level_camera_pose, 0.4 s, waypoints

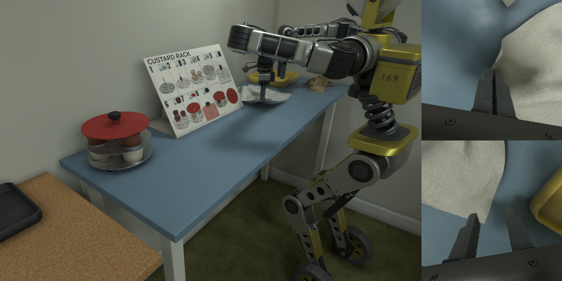R 357 372 1426, 0 100 0, -14 0 99, 34. L 231 414 1204, 1 100 0, 14 0 99, 2. Base. Camera 463, 0 46 89, 100 0 0
R589593607500600500486500599034 L558603551501600500514500599002 B500500500

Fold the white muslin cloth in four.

R590591604500600499495501600034 L557604547501600500514500599000
